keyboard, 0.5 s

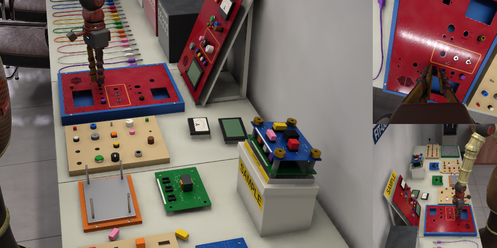R -287 843 1606, 0 100 -1, 55 -1 -83, 15. Base. Camera 1744, 1 54 84, 100 -1 0

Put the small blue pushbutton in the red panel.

> f3 w2 x15
